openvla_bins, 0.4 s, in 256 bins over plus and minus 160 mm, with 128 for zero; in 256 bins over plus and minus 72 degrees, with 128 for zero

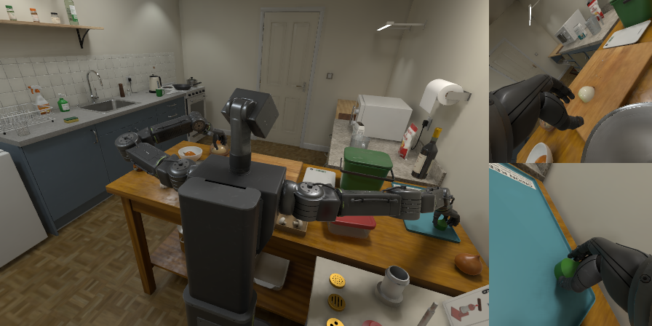R 841 258 1017, 6 88 48, 97 -17 19, 40, tips 14 20 104, 18 75 108, 3 69 106, -11 71 102, -23 73 92. L -122 -89 1208, 11 81 58, -67 49 -55, 36, tips 13 -15 105, 18 -63 105, 4 -63 105, -11 -64 102, -23 -66 92. Base. Camera 693, 3 -89 -46

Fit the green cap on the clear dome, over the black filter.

121 96 116 129 122 125 78 128 128 128 128 127 128 128 127 128 128 128 128 128 127 128 128 128 128 128 128 128 114 128 128 128 128 128 128 128 128 128 128 128 128 128 128 128 128 128 128
